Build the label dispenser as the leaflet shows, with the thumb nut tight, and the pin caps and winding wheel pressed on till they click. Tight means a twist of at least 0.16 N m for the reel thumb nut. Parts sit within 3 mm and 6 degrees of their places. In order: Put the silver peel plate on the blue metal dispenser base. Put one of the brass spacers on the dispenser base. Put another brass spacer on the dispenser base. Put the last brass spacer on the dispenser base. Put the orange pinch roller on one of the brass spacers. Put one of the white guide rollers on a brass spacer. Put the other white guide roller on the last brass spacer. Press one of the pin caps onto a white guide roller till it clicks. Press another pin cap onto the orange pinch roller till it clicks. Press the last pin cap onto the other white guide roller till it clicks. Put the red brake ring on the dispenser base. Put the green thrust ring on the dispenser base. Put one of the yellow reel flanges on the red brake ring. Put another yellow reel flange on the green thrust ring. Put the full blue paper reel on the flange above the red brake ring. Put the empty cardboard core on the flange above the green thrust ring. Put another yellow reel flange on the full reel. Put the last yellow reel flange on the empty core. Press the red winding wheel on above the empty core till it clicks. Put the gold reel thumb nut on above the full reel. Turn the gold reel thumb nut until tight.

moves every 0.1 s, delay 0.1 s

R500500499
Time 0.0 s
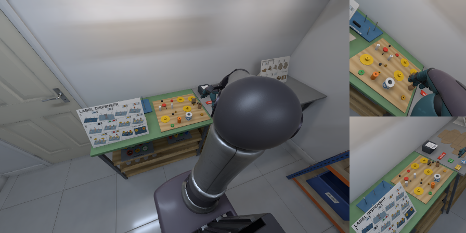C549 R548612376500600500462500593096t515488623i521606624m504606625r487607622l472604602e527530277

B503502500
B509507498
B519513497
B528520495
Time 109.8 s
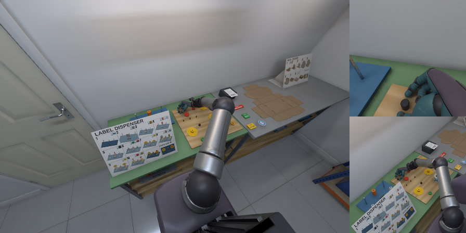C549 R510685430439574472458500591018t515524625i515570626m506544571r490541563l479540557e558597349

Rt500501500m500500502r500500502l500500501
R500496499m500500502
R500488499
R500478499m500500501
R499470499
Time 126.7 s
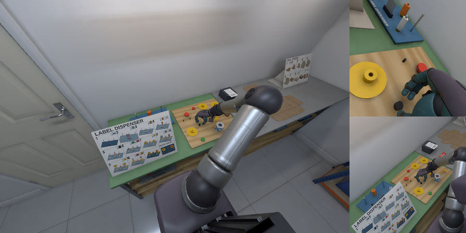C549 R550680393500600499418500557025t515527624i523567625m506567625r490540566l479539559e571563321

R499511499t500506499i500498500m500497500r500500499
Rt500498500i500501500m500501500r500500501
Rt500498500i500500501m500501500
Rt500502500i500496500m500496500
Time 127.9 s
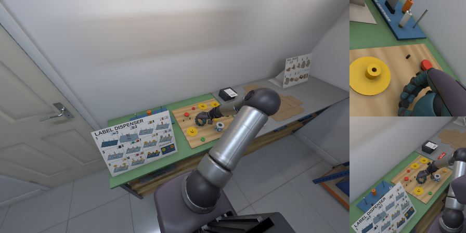C549 R550684393500600500418500557012t516533624i523559625m507560625r490540565l478539559e573566323

R476466504500498500500m499491496r500500497
R460466507500497500500t501518494i498489496m500489496r500500497l501501498
R447471510500496500500t501517494r500500497l501501498
R441476511500496500500r500500497l500500498
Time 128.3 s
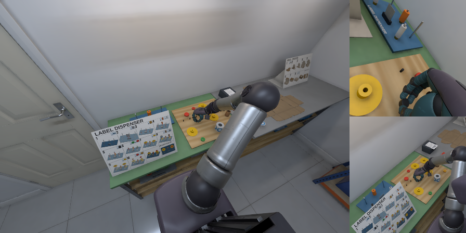C549 R541673395500600500417500556009t516535624i524559625m506559625r490540562l479540555e567560321

R439480512500496500500t501518493r500500497l500500498
R439482512500495500500
R438483512501495500500r500501498l500501498
R438484512501495500500
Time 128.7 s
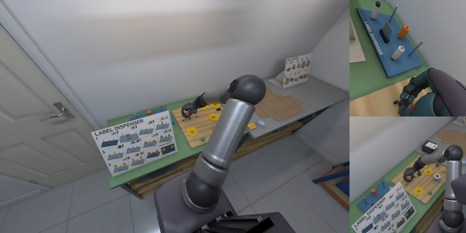C549 R520666400500600499414501551009t516535624i524558625m506559625r490540559l479540553e556556324

R438485512501496501500
R438486512500496501500r500501499l500501499
R438487512500496500500
R437488512500495500500e461503514
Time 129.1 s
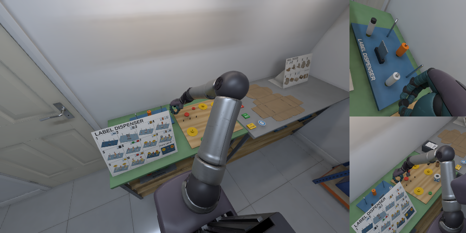C549 R498661404500600500411500546009t516535623i524558625m506559625r490541557l478541551e545555328

R437489512500495500500r499501499
R437489513501495500500
R437490513501496500500
R438492512501496500500
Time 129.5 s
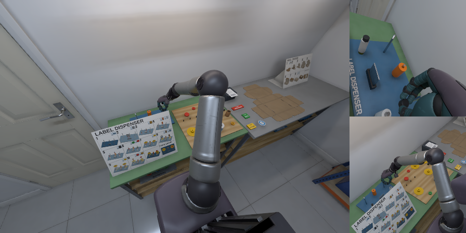C549 R476658409500600500409500541009t516535623i524558625m506559625r490542556l478542551e532556333

R438497512500496501500
R441502512500496501500
R453510509500496500500
R468515506
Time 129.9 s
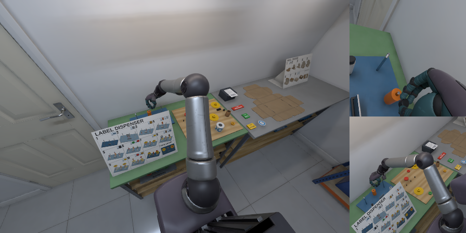C549 R454657413500600499407500536009t516535623i524558625m506559625r490542556l478542551e519562338

R484512502
R494506500
hold
hold
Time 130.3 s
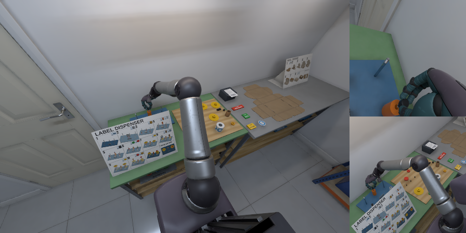C549 R448661414501600500406501535009t516535623i524558625m506559625r490542556l478542551e514567341

hold
hold
hold
R502499500
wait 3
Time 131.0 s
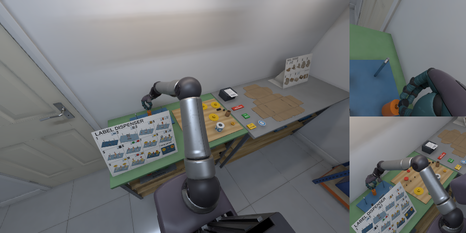C549 R448661415500600500406500535009t516535623i524558625m506559625r490542556l478542551e514567341

R501505499501500501500
R501510499501500502500
R501513499
R501512500
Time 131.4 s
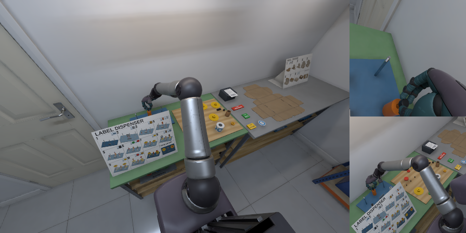C549 R448664415499600500406499535009t516535623i524558625m506559625r490542556l478542551e515568342

R501510500500500501500t500517494m499490495r500501499
R501509499
R501509499
R501508499
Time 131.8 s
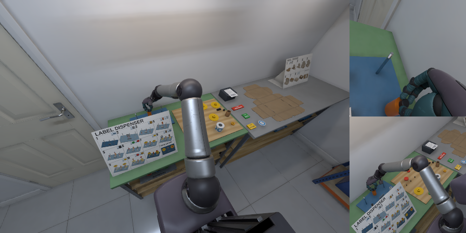C549 R448667415498600500406498535008t515534624i524558625m506558625r490543556l478542551e515570344

R501508499
hold
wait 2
R502500499
R502496499
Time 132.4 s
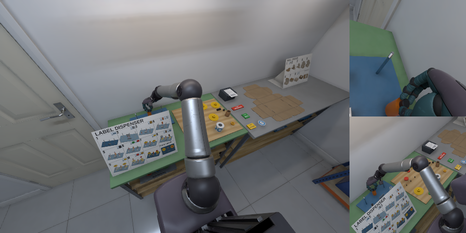C549 R448668415498600501406497535008t515534624i524557625m505558624r490543556l478542551e515571345

R501495499
hold
hold
hold
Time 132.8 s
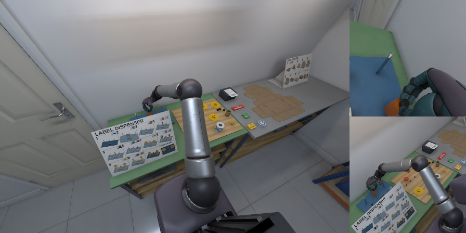C549 R448667415498600500406498535009t515534624i524558625m505558625r490543556l478542551e516570343

Rt500510497i499495498m500495498
Rt501500500i500499500m500499500
Rt500498500i500502500m500502500
Rt500497500i500503500m500503500
hold
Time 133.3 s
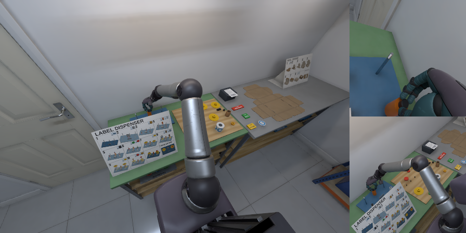C549 R448667415498600500406498535013t515532624i524559625m505560625r490543556l478542551e516570343

hold
R502492499t500495500i500506500m500506500r500499502l500499501
R502479499i500507500m500506500r500498506l500499503
R512469501500503500500m501505500r500499505l500499503
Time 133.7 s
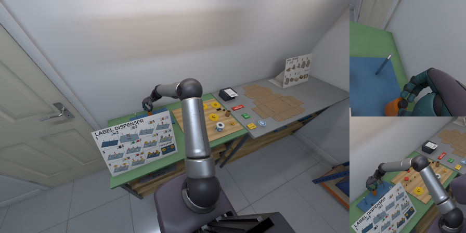C549 R448665415498600500406498535021t515528624i524564625m505564625r490542557l478541552e516570343

R528467503500508500500r500499503l501498506
R546474505500512500500m501501500r500498504l501499503
R558483506500515500500m500501500l500500503
R564492507500517500500r500499503l500500502
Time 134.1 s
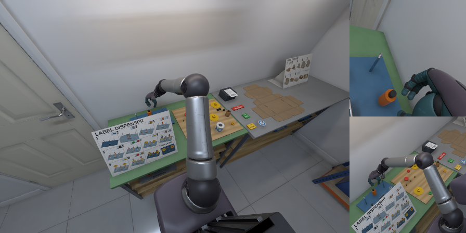C549 R459655416498600501410498544027t515526624i524568625m506568625r490540563l479539557e519562338

R565497507500518500500
R565500507500518500500r500501501e519489488
R565502507499518500500r500501501l501500501e517491490
R565503507499518500500
